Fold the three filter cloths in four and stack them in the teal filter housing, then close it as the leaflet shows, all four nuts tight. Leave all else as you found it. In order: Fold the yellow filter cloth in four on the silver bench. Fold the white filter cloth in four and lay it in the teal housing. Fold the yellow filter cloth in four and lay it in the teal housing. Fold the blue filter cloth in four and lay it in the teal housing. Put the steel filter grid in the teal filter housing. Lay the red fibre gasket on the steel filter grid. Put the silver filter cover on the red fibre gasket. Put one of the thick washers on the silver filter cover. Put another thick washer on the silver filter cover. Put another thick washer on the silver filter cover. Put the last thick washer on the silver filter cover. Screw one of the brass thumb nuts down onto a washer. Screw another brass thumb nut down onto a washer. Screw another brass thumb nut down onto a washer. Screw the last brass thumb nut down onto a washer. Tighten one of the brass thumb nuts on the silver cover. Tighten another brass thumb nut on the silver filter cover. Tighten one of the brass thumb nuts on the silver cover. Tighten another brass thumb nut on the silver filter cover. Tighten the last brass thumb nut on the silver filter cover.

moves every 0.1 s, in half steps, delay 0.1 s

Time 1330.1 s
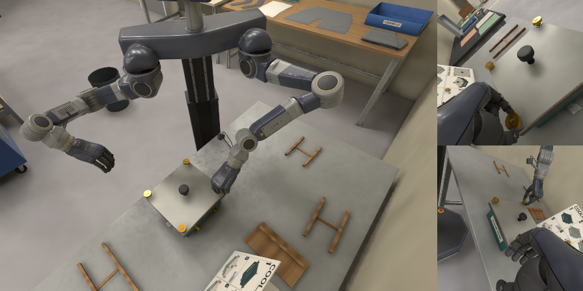C550 R381670377500600500600500493040t515519624i521574626m504574625r487575622l472576609e359647445 L492699362501600500575500566010t511469624i516433627m506455563r490457556l478459551e581615399

Li503523492
hold
L502498504500500500500t507483495
hold
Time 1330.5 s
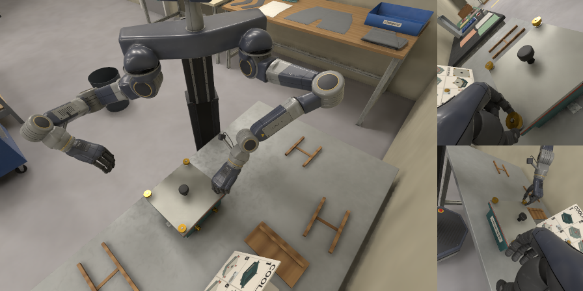C550 R382670376499600500600501494040t515519624i521574626m504574625r487575622l472576609e359647444 L492699362500600500575500566011t512469624i516433627m506455563r490457556l478459551e581615399

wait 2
Lt506485496i501519494
Lt502494498i500508498
Lt500501500i500499500
Lt501502500i501498500
L504500502t501503500i501498500
Lt500504500i500497500
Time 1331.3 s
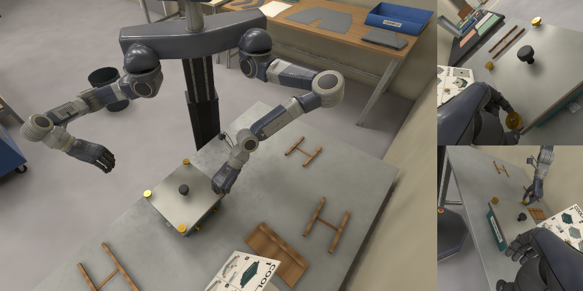C550 R382670376499600500600501494040t515519624i521574626m504574625r487575622l472576609e359647444 L493699362500600500576500566014t512472624i516430627m506455563r490457556l478459551e581614399

Lt501510500i500492499m500501504r500501504l500501503
Li499494499m500501506
Lt502506500i499497499m500500507r500502507l501502506
Lm500500506l500501504
